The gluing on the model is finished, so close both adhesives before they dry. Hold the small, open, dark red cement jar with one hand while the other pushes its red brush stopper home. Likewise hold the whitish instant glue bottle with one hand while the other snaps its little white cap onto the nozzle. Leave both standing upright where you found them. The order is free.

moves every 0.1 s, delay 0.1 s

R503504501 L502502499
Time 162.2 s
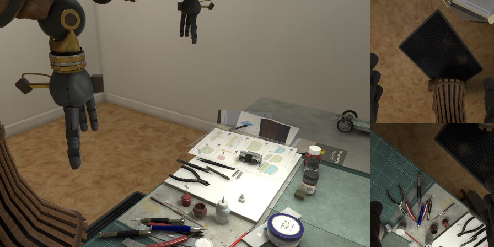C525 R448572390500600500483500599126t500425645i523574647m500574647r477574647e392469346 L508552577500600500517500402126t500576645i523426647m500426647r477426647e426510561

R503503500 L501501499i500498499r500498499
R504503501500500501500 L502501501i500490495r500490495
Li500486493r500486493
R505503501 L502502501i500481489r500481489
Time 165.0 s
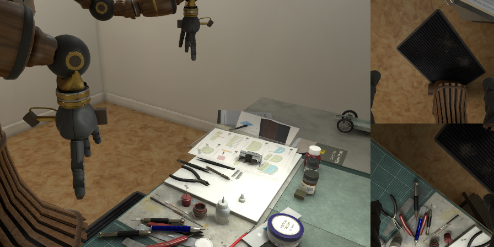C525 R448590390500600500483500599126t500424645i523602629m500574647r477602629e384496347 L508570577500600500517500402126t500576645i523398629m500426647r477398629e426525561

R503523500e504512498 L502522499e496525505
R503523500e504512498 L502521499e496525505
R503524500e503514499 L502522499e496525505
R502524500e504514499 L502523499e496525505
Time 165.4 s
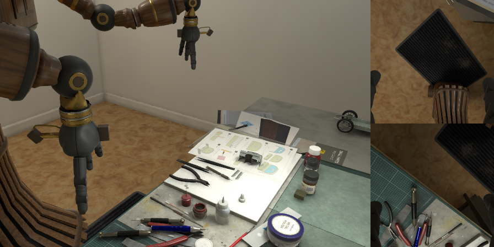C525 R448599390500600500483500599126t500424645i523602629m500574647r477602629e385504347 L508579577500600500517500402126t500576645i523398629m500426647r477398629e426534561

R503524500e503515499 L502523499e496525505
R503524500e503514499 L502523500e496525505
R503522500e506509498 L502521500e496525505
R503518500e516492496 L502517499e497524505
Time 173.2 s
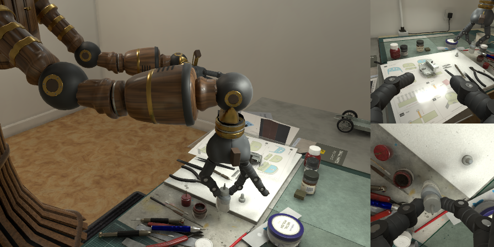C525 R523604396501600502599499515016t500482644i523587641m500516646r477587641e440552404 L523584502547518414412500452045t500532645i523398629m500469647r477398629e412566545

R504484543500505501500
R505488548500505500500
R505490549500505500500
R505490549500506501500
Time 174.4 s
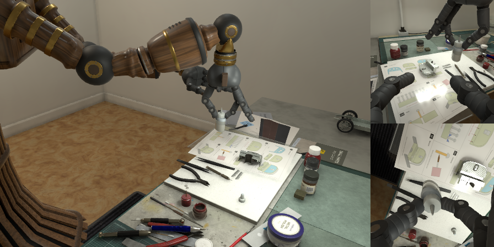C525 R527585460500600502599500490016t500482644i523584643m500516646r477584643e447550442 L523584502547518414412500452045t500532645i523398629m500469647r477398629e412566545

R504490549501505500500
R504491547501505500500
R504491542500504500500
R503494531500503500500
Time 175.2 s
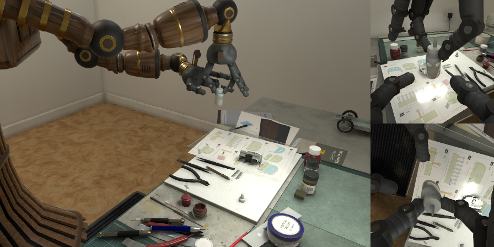C525 R529578489501600502598499479016t500482644i523584643m500516646r477584643e450537461 L523584502547518414412500452045t500532645i523398629m500469647r477398629e412566545

hold
hold
hold
hold
R501502499
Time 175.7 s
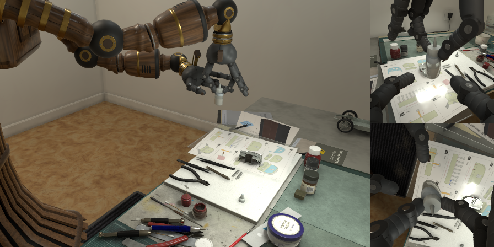C525 R529578489501600502598499479016t500482644i523584643m500516646r477584643e450537461 L523584502547518414412500452045t500532645i523398629m500469647r477398629e412566545

hold
hold
L503502498
L506502490
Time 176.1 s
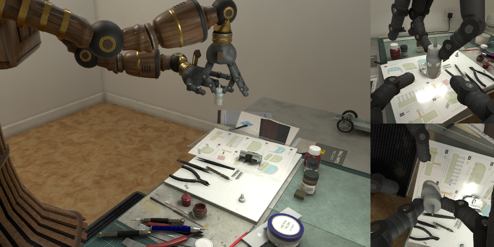C525 R529578489501600502598499479016t500482644i523584643m500516646r477584643e450538461 L523584502547518414412500452045t500532645i523398629m500469647r477398629e412566545

L510501482
L512503479
L512504480499500500500
L510505485
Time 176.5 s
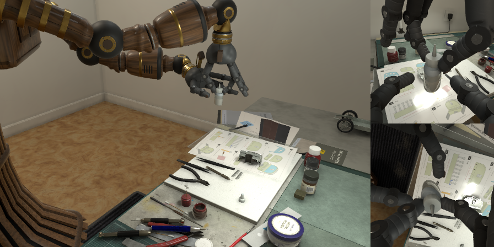C525 R529578489501600502598499479016t500482644i523584643m500516646r477584643e450538461 L526584494547518413412500452045t500532645i523398629m500469647r477398629e415563542

L508504490
L505503495
hold
hold
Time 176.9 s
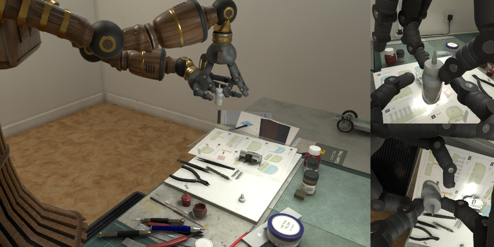C525 R529578489501600502598499479016t500482644i523584643m500516646r477584643e450538461 L528584491547517413412500452045t500532645i523398629m500469647r477398629e418559540

Lt500492500m500509500
Lt500488500m500512500
Lt500488500m500512500
Lt500494500m500502499
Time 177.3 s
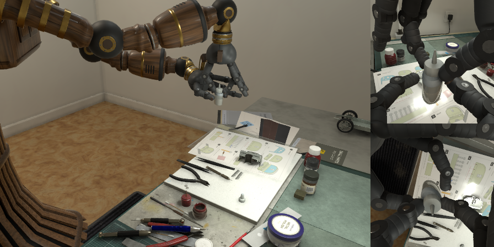C525 R529578489501600502598499479016t500482644i523584643m500516646r477584643e450538461 L528584491547517413412500452029t500525645i523398629m500478647r477398629e418559540

Lt500493498i500502502m500511496r500502502
Lt500485494i500505504m500525489r500505504
Lt500476489i500506505m500536481r500506505
Lt500476489i500506505m500536481r500506505
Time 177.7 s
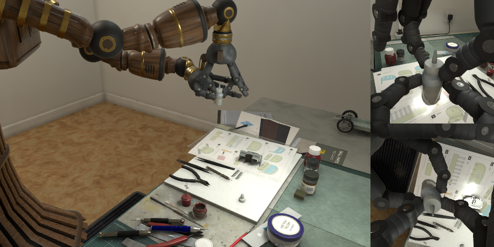C525 R529578489501600502598499480016t500482644i523584643m500516646r477584643e450538461 L528584491547517413412500452019t500520644i523401632m500483645r477401632e418559540

Lt500476489i500506505r500506505
Li500507505r500507505
Li500507504r500507504
Li500507504r500507504
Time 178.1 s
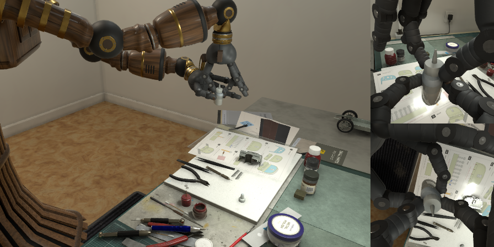C525 R529578489501600502598499480016t500482644i523584643m500516646r477584643e450538461 L528584491547517413412500452019t500519644i523408638m500483646r477408638e418559540

Li500507504r500507504
Rt500506498i500503499m500491497r500503499 Li500507504r500507504
Rt500501500i500501500m500499500r500501500 Li500507504r500507504
Rt500498500m500501500 Li500507503r500507503
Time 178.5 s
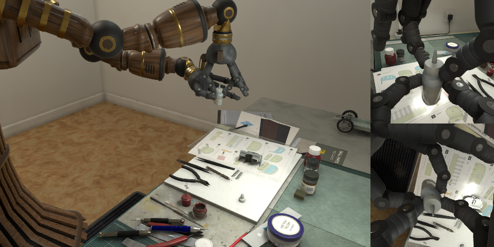C525 R529578489501600502598499480016t500482644i523585643m500517646r477585643e450538461 L528584491547517413412500452019t500519644i523417642m500483646r477417642e418559540

Rt500497500i500498501m500502500r500498501
Rt500496500i500499500m500503500r500499500
Rt500495500i500505497m500505500r500505497
Rt500494500i500512492r500512492
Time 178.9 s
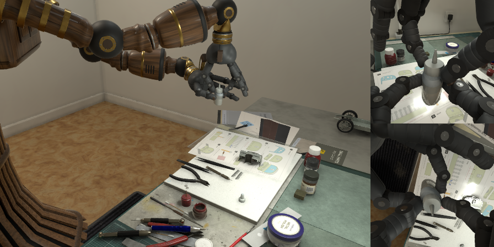C525 R529578489501600502598499479023t500479645i523583643m500519646r477583643e450538461 L528585491547517413412500452018t500520644i523423645m500483646r477423645e418559540

Ri500512492m500503500r500512492
Rt500496500i500506495m500502500r500506495
Rt500496500i500504497r500504497
R501497500t500497501i500506495r500506495
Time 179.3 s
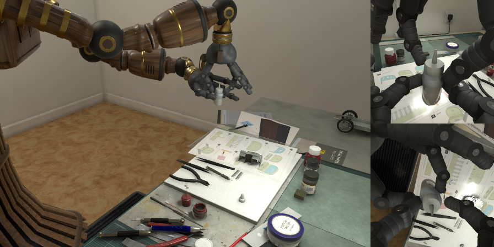C525 R529578489501600502598499479031t500475644i523595636m500523646r477595636e450538461 L528585491547517413412500452018t500520644i523423645m500484646r477423645e418559540

R501489500i500507494r500507494
R503484493501503500500t500503500m500497500
R504482480502507499500t500505500
R505492467502510498500t500501500m500499500
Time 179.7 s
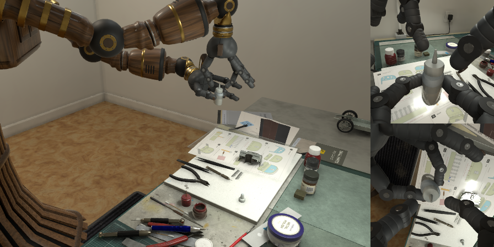C525 R529572487502600503597499476031t500474645i523599632m500522646r477599632e450537460 L528584491547517413412500452018t500520644i523423645m500483646r477423645e418559540

R506511457503513497500t500504499i500502498m500494499r500502498
R506524453504514497500t500502500i500503497m500499500r500503497
R506528453504515497500t500505499i500502498m500494498r500502498
R506527454504515496500t500501501i500504497m500502501r500504497
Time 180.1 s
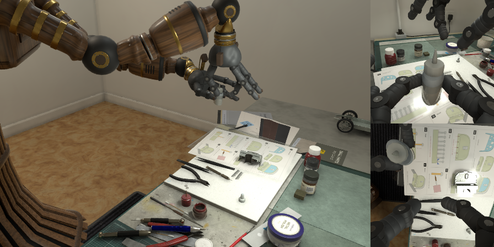C525 R531576468508599507590496457024t500477645i523599632m500519646r477599632e449546449 L528585491547517413412500452018t500520644i523423645m500483646r477423645e418559540

R506527454503515496500m500502501
R506527453503515496500t500499500
R507527453504515496500
R507527453504514496500
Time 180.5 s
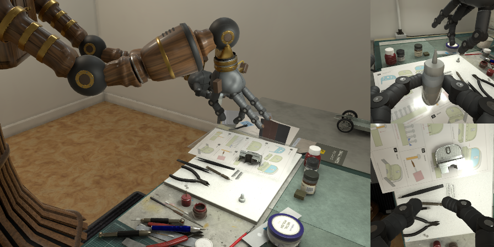C525 R533587448516598509577493437024t500478645i523602630m500520647r477602629e444555434 L528584491547517413412500452018t500520644i523423645m500483646r477423645e418559540

R506527453504514496500
R505527454504515497500
R506527454503515497500
R506526454503515496500
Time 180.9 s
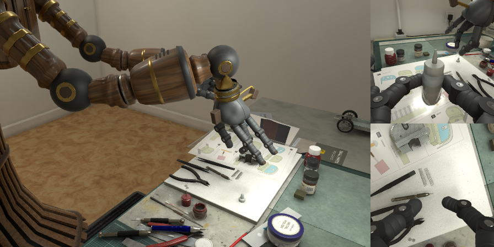C525 R535598427523597511560494421025t500477645i523603629m500520647r477603629e439559419 L528584491547517413412500452018t500520644i523423645m500483646r477423645e418559540

R506526456503514496500
R505522463503511496500
R504516474502508497500
R503510485501505499500
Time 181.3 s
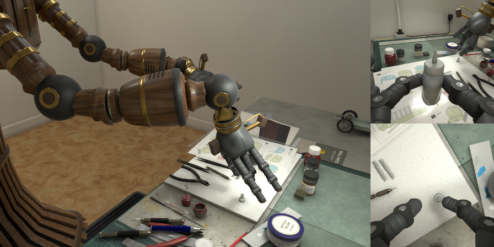C525 R536608410531595510544495410025t500477645i523603629m500520647r477603629e435559408 L528584491547517413412500452018t500520644i523423645m500483646r477423645e418559540

R503505493
hold
hold
hold
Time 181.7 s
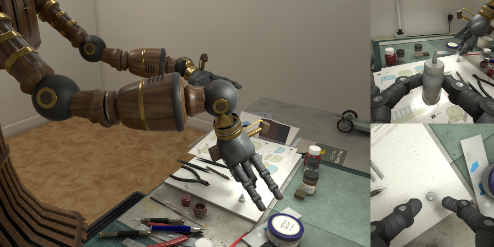C525 R537609407532594509541495409025t500477645i523603629m500520647r477603629e434559406 L528585491547517413412500452018t500520644i523423645m500483646r477423645e418559540

R502511500
R502519500
R502521499
R502519499500501499500
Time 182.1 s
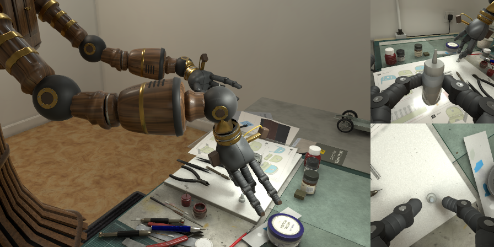C525 R536612407532594509541495409025t500477645i523603629m500520647r477603629e434559407 L528584491547517413412500452018t500520644i523423645m500483646r477423645e418559540

R502515499
R502511499499500500500
hold
hold
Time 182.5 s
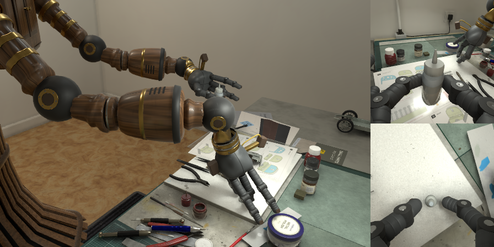C525 R536618407532594508541494409025t500477645i523603629m500520647r477603629e434560408 L528584491547517413412500452018t500520644i523423645m500483646r477423645e418559540

Rt500503500m500496500
R502503499t500504500m500495500
Rt500504500m500495500
Rt500504500m500495500
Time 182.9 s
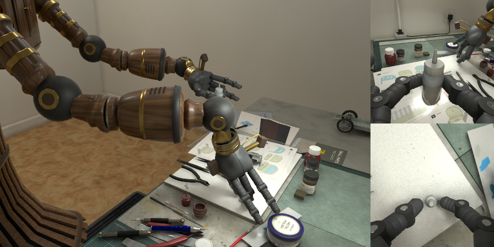C525 R536618407532594508540494409019t500480645i523603629m500517647r477603629e434560408 L528584491547517413412500452018t500520644i523423645m500483646r477423645e418559540

Rt500504500m500495500
Rt500504500m500495500
Rt500504500m500495500
Rt500504501m500495500
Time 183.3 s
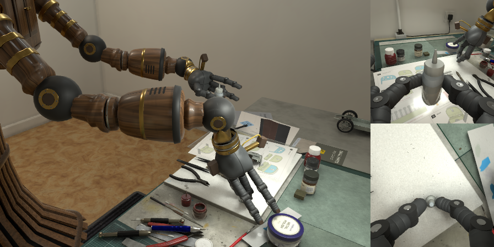C525 R537618407532594508540494409009t500484645i523603629m500511647r477603629e434560408 L528584491547517413412500452018t500520644i523423645m500483646r477423645e418559540

Rt500504501m500495500
Rt500501500m500498499
Rt500503498i500498502m500494497r500498502
Rt500505497i500494505m500491495r500494505
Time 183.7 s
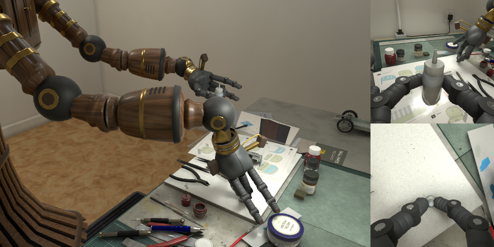C525 R537618407532594508540494409005t500486646i523603629m500509647r477603629e434560408 L528584491547517413412500452018t500520644i523423645m500483646r477423645e418559540

Rm500492496
Rt500506498i500494505m500491497r500494505
Ri500494505m500492497r500494505
Ri500494505r500494505
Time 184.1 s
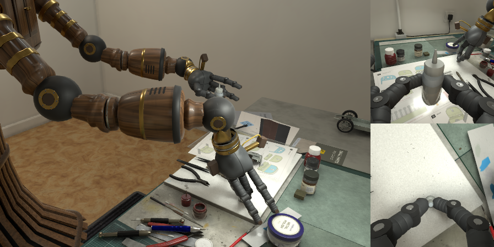C525 R536618407532594508540494409003t500487645i523596635m500508647r477596635e434560408 L528584491547517413412500452018t500520644i523423645m500483646r477423645e418559540

hold
R502502499
R502495499
R503485500501499500500
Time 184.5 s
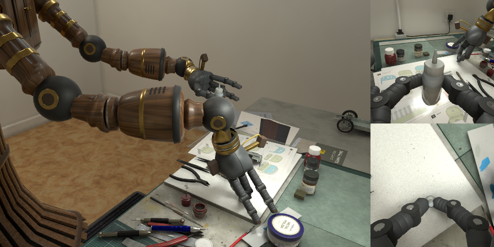C525 R536618407532594508540494409003t500487645i523591638m500508647r477591639e434560408 L528585491547517413412500452018t500520644i523423645m500483646r477423645e418559540

R507473504501497501500
R510464508501495501500
R510458511501494501500
R509456512501494501500
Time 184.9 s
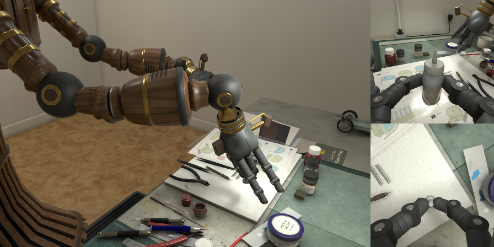C525 R539603410531594511545496411003t500487645i523591639m500508647r477591639e436557407 L528584491547517413412500452018t500520644i523423645m500483646r477423645e418559540

R509454512501494501500
R508455512501494501500
R507455511501494501500
R506454511501494501500
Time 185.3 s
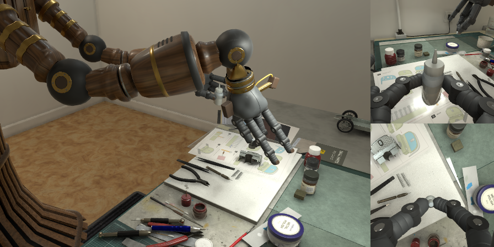C525 R541582416529594515553497415003t500487645i523591639m500508647r477591639e442551409 L528584491547517413412500452018t500520644i523423645m500483646r477423645e418559540

R505454510501494501500
R505454510501494501500
R503455514501494501500
R502460520501495501500
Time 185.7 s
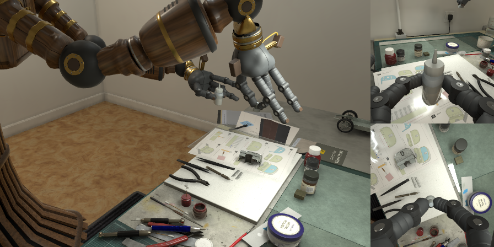C525 R543560421527594519561498421003t500487645i523591639m500508647r477591639e449542411 L528584491547517413412500452018t500520644i523423645m500483646r477423645e418559540

R500472531501495500500
R498485541501494500500
R497494546500494500500
R496498548500495500500
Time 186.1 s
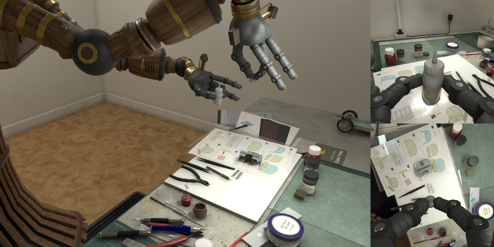C525 R542549437525594522567499426003t500487645i523591639m500508647r477591639e454537419 L528584491547517413412500452018t500520644i523423645m500483646r477423645e418559540

R495500548501495501500
R494500548501495501500
R493501548500495500500
R492506547500494500500
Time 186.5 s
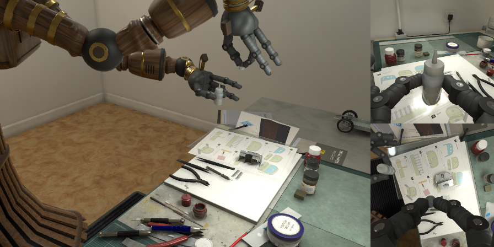C525 R539547459523594524573500431003t500487645i523591639m500508647r477591639e454539433 L528584491547517413412500452018t500520644i523423645m500483646r477423645e418559540

R492519540501494500500
R492531533501494500500
R491537527501495499500
R490536524500495499500
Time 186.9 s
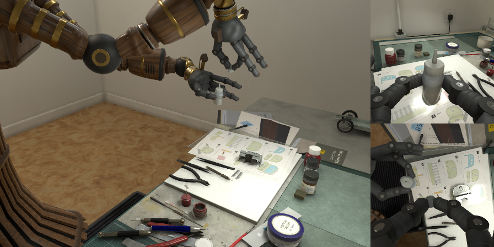C525 R534556476521594527579500438003t500487645i523591639m500508647r477591639e451544444 L528585491547517413412500452018t500520644i523423645m500483646r477423645e418559540

R491524524500496500500
R493511524500497500500
R495508516500497500500
R498511506
